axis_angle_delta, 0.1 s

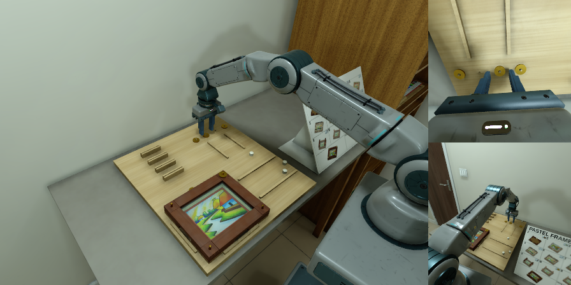R 749 -68 52, 0 0 -100, 13 99 0, 41. Base. Camera 140 612 731, 49 -60 -63, -75 -66 4

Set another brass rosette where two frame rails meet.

position: 0.0 0.0 -0.4; rotation: -0.92 0.00 -0.39 0.1
base: 0.0 0.0 0.0
